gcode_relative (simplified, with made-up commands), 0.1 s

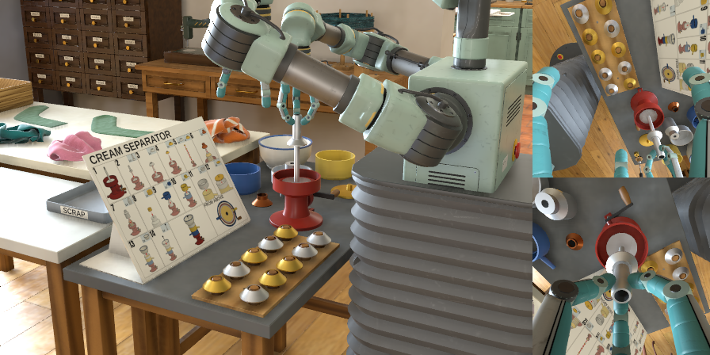R 468 -153 267, 0 0 -100, -49 87 0, 17, tips 0 -16 146, 14 9 146, -14 8 146. L 436 109 382, -1 0 -100, 98 19 -1, 142, tips 0 82 147, 71 -41 147, -71 -41 147. Base. Camera -263 1374 675, 45 -84 -32, -88 -47 0

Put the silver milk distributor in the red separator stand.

T1 G91 G1 X0.7 Y0.6 Z-15.3 A0.0 B0.0 C0.0 S2.1
